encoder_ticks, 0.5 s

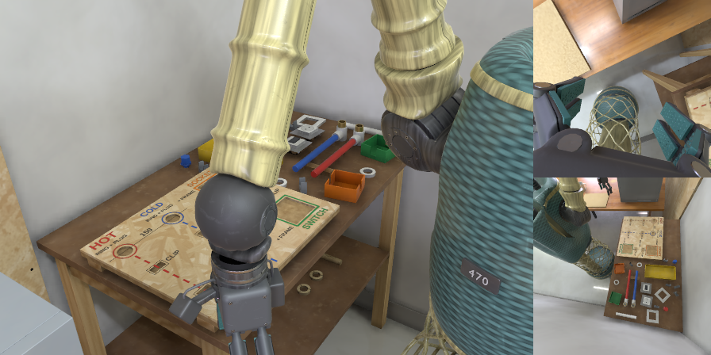R joints 159 0 17 132 -13 -29 47, 524 -104 201, 0 -1 -100, -35 -94 1, 112. Torso joints 615. Base. Camera 749 304 739, -47 -72 -50, -83 56 -3
3861,2048,2237,3551,1901,1721,2586,112,615,0,0,2048

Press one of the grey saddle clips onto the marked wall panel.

3861,2048,2237,3551,1901,1721,2586,112,615,0,0,1856
